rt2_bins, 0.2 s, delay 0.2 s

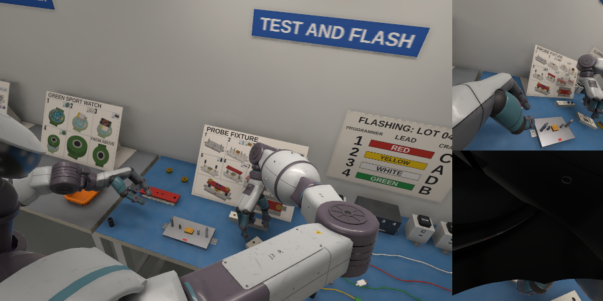R 644 -224 86, -16 -38 -91, -93 37 1, 45, tips 21 13 153, 21 103 154, 9 54 93. L 535 171 130, 13 -78 -61, -98 -17 0, 8, tips 21 -38 154, 23 -78 155, 9 -54 93. Camera 50 -398 858, 72 37 -59, 49 -87 4

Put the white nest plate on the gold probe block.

0 127 126 123 127 127 127 157 128 128 128 128 128 128 128 128 128 128 128 128 128 128 128 240 128 128 128 128 128 128 128 128 128
